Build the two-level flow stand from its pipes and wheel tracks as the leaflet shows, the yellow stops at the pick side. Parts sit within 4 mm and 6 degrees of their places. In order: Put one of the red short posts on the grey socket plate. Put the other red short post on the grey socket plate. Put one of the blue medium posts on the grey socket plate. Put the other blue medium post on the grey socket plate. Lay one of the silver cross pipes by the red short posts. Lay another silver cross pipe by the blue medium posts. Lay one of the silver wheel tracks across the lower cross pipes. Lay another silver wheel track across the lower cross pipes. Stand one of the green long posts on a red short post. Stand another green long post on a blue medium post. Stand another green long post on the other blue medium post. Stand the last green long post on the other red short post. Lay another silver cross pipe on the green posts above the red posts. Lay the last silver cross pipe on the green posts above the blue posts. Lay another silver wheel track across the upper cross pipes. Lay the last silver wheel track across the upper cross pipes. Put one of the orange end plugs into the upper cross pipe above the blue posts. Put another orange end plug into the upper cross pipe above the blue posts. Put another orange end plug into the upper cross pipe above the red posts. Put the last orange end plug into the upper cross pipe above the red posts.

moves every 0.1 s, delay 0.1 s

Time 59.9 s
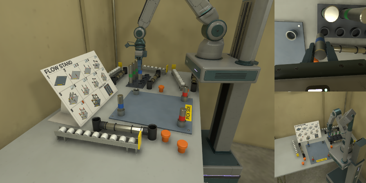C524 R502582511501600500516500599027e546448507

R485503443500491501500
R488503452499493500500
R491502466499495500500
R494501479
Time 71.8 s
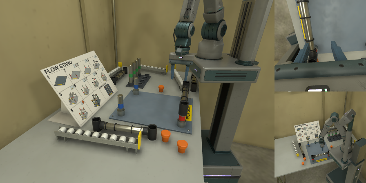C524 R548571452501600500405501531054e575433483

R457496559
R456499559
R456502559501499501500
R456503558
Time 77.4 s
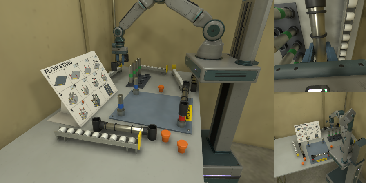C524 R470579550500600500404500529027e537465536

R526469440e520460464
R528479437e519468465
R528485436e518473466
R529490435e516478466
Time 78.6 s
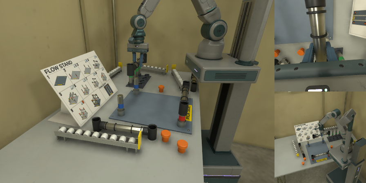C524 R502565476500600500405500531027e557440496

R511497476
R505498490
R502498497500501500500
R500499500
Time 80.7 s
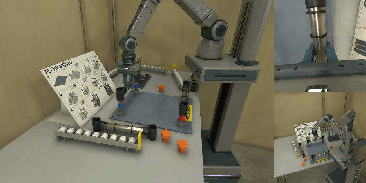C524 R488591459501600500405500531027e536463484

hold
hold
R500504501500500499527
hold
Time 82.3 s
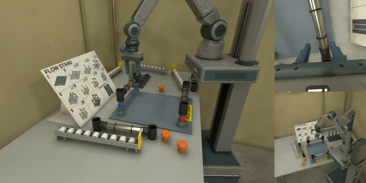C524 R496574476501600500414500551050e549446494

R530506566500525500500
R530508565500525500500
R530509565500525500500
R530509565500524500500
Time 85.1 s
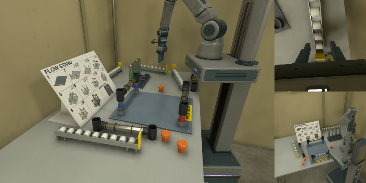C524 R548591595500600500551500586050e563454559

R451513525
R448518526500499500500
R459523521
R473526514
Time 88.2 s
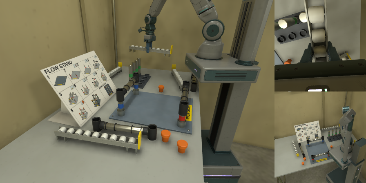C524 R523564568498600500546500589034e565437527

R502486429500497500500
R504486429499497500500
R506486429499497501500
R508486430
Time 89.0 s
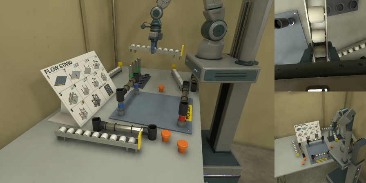C524 R527554512497600501540500592034e586426504

R516486431500497501500
R517486431499497501500
R519486432499497500500
R520486432499497500500
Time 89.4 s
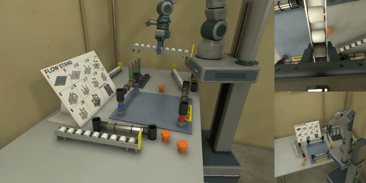C524 R534548485495600502536500593034e594424500

R521488432500497500500
R521493433500497500500
R519504440500497500500
R516514452
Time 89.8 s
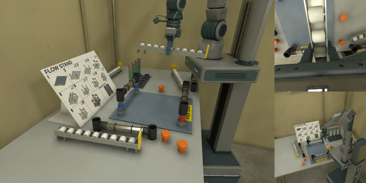C524 R542545459494600502533500594034e595425494

R509519470499498500500
R504517486
R500510497
R500503500500500500500
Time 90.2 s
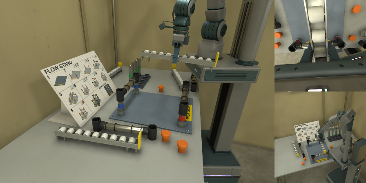C524 R545552448494600502531500595034e589427488

hold
hold
hold
R495502505
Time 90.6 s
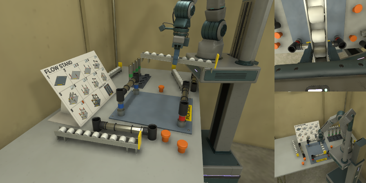C524 R545552448494600502531500595034e589427488

R489507510
R478516518
R470525524e473511489
R466537528
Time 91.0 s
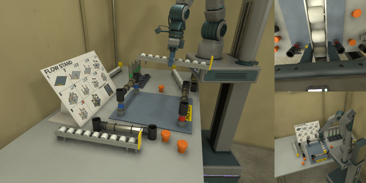C524 R538558454494600502531500595034e583429486

R468544526501500500500
R477543519
R487537510
R496528504
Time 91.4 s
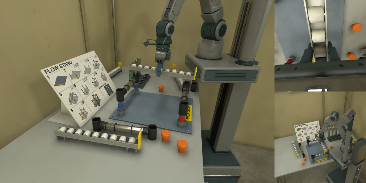C524 R528575462495600503531499595034e566438480

R500522501
R500520500
R501520500
R500517500
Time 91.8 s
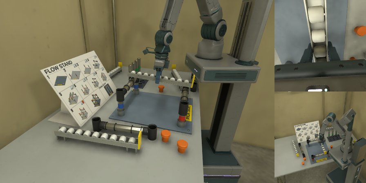C524 R528585462494600503531499595034e560444475

R500511500
R500505500
hold
hold
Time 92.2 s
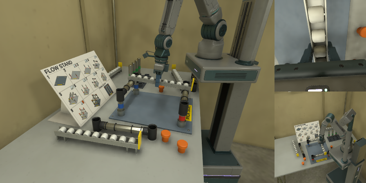C524 R528587462494600502531499595034e558446474

R501503500500500500516
hold
hold
hold
R500496500
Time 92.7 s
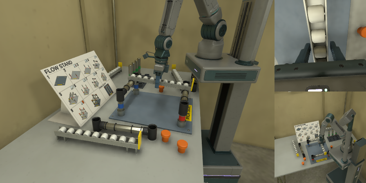C524 R528588462494600502531499595050e558446473

R500490500
R500479500
R500466501
R496461504500499500500
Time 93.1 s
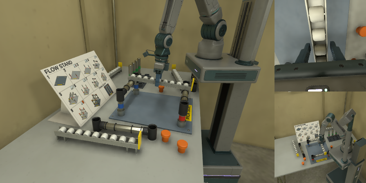C524 R528583462494600502531499595050e563441477

R490464511501496499500
R479474521501490499500
R466484532501483499500
R456493542501479499500
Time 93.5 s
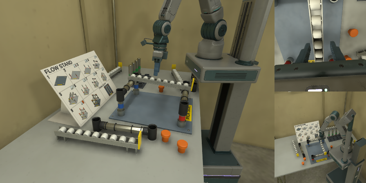C524 R522570468495600503522499598050e566436488

R451500547501477498500
R450505548501477498500
R451509548501476499500
R451510548501476499500
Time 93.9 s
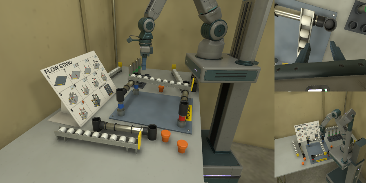C524 R503570486497600502490498599050e554441502

R451510548501476499500
R450510548501476499500
R451511548501476499500
R451511548500476499500
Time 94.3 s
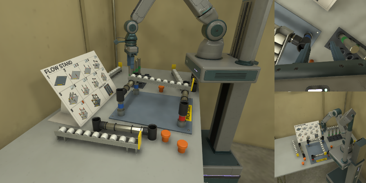C524 R484574505498600502458498591050e542452517

R451510547500476499500
R451510548500476500500
R451510547500476500500
R451511547500476500500
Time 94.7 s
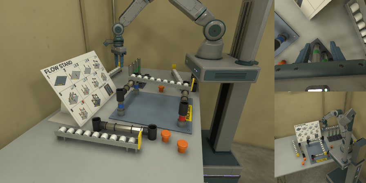C524 R464578524499600500430499572050e533468531

R451511546501476499500
R455510543501478500500
R461508536500481500500
R471505527500486500500
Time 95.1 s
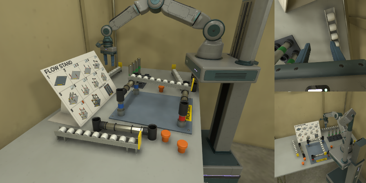C524 R446582543500600500412500547050e525490538

R480504517500491500500
R489502508500495501500
R495501503
hold
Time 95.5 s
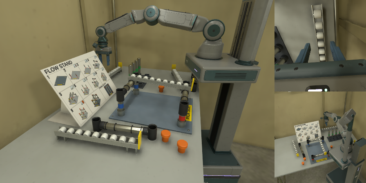C524 R439584549500600499407501536050e522501538

hold
hold
hold
hold
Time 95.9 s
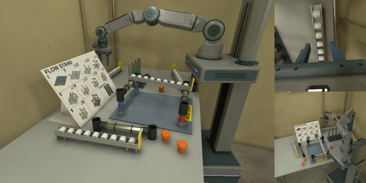C524 R438584549500600500407500536050e522501538

R500499499
hold
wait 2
R503503507
R506507515
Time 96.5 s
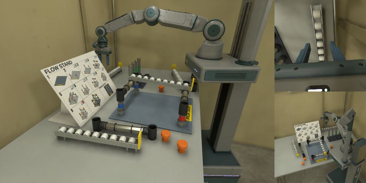C524 R439584550500600500407500536050e522500538

R512515529
R516524537500499499500
R517537538
R513546530
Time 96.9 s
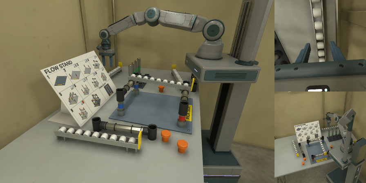C524 R444593562501600499406501535050e525504545

R507548517
R502544506
R500533501
R500522500
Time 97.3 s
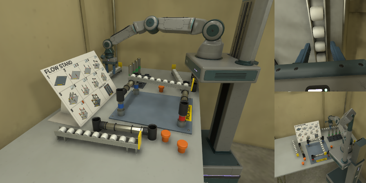C524 R446610567501600499406501535050e524517547

R500509500
R500503499
hold
R500500500500500500460
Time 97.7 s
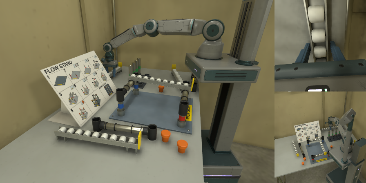C524 R446613567501600500406501535050e524519546

R500500500500500500460
R500500500500500500460
R500500500500500500490
R500500500500500500490
R500500500500500500490
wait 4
R500493500
R500485500
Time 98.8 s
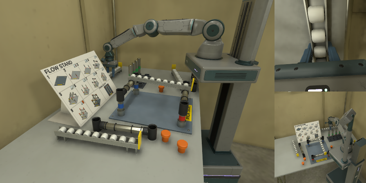C524 R446613567501600500406501535034e524519546

R501469503
R504455505
R507441505500501500500e511451512
R510434504500502500500
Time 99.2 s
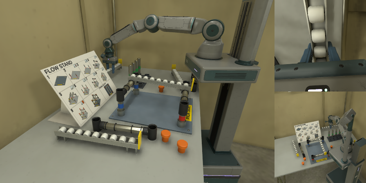C524 R447600568501600500406501535034e526504549

R514430500500503500500
R519431496500505500500
R526435487499508500500
R534442479499511500500
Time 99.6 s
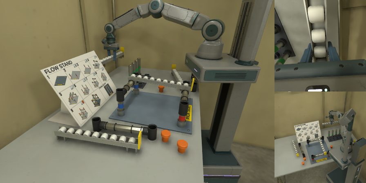C524 R453573567500600500408500540034e535480551

R541456467500514500500
R547470459500516500500
R549483452500517500500
R549488451500518500500
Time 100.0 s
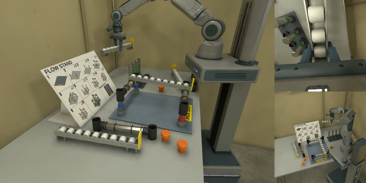C524 R469558554499600500418499557034e549455543

R548490448500519500500
R547490447499519500500
R546491445499519500500
R545491445499519500500
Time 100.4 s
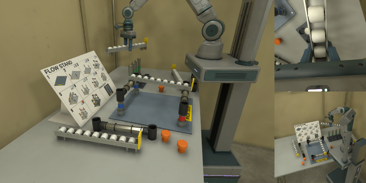C524 R488554533498600500436499577034e561440530

R544491444500519500500
R542490443500519501500
R540490441499519501500
R539491441499518501500
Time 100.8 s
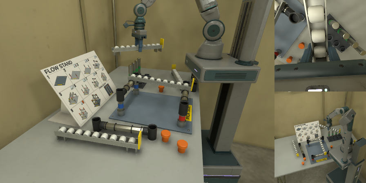C524 R505551511497600501459497591034e573431516

R538491440499518500500
R537491439499518500500
R535490438499519500500
R534491438499518501500
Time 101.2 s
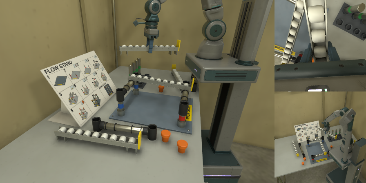C524 R520547487496600502484498599034e583427506

R532491437499518501500
R531492436498518501500
R530494435498518500500
R529499436498517500500
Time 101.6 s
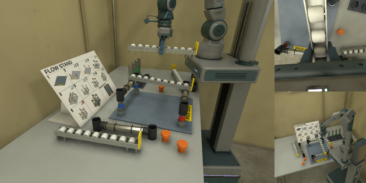C524 R533544462494600502511499599034e588426499

R525509445499515500500
R519518457499512501500
R511520474499507500500
R505517488
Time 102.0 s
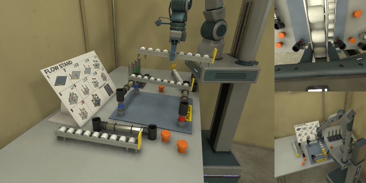C524 R542549442494600503530499595034e582429490

R501510497
hold
hold
hold
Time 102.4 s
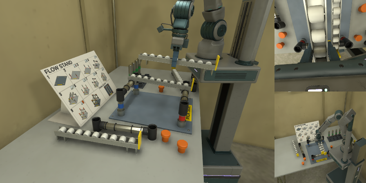C524 R543553440494600502531500595034e580430489

hold
hold
hold
R500499501
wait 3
R494502498
R485506496
R471515493e470514491
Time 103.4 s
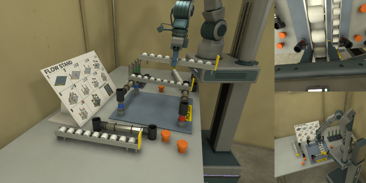C524 R541553440494600502531500595034e578431488

R461524490e459522486
R455536488e452530480
R457544488501501500500e454535476
R469544492e463533478
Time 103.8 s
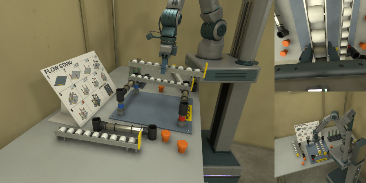C524 R526565436495600502531499595034e560442481

R483539495500500501500e475527482
R494529498
R499522499
R500520500
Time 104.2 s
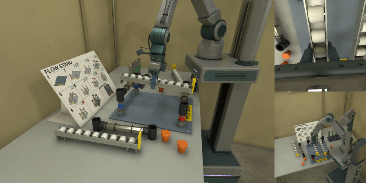C524 R519580434494600503531499595034e552450475

R500520501
R500517500
R500512500
R501506500
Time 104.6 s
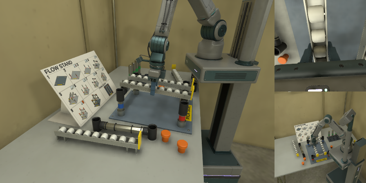C524 R519587434494600503531499595034e549454471

hold
hold
R501503501500500500516
hold
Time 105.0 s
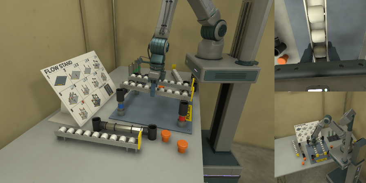C524 R519588434494600502531500595036e549455471

R500502501
hold
R500499500
R500493500
R500485500
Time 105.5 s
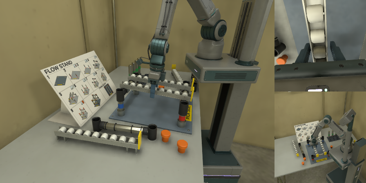C524 R519588435494600502531499595050e550454471

R500473501
R500464502
R498461510
R496466522500501499500
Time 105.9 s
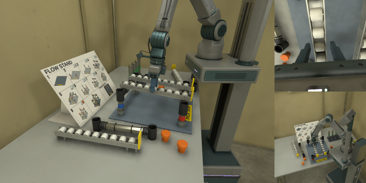C524 R519577435494600502531500595050e555447478

R493475541500503499500
R490483556500504499500
R489490565500504499500e505486540
R488495567500504499500e502490540
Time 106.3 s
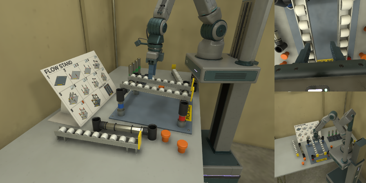C524 R516568452495600502535500594050e559440492

R488499567500504499500
R488501567499504499500
R489503568500504499500
R488503568500505499500
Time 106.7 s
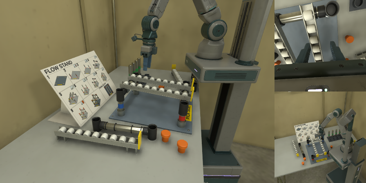C524 R512567479496600501540500592050e559438506

R488503568500504499500
R488503567500504499500
R489503568500504499500
R488503567500504499500e499507537
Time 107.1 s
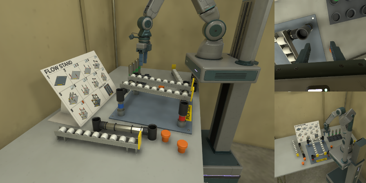C524 R507568506498600501545500589050e559439520

R488503568500504500500e500509538
R489503568500504500500
R489503568500505499500
R489503566500504499500
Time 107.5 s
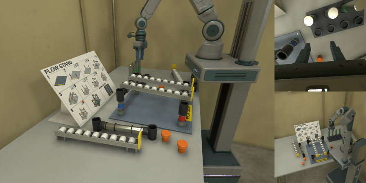C524 R503570533499600500550500587050e559443535

R489503560500504499500
R491502551500503500500
R494501536500503500500
R496501523
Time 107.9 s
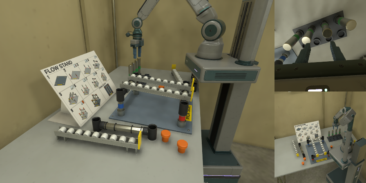C524 R499571556500600500554500584050e558448545

R499500511
hold
R500500500
hold
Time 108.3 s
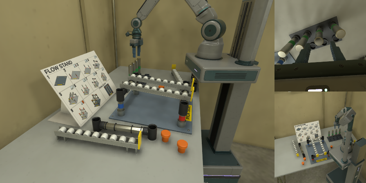C524 R498571560500600500555500583050e558449546

hold
hold
hold
R500499499
hold
